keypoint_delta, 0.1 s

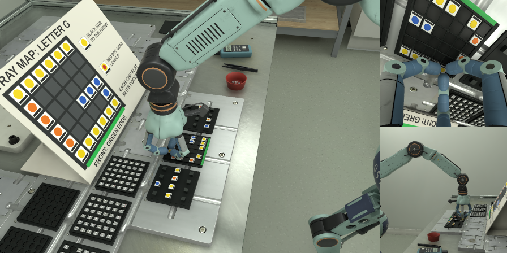R -79 599 520, 0 100 0, -26 0 -97, 9, tips 0 -13 132, 11 6 133, -11 6 133. Base. Camera 606, -3 70 71, 100 5 0

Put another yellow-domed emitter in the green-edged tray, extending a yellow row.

R500500500502500506498500494t500497500i503502500m497502500
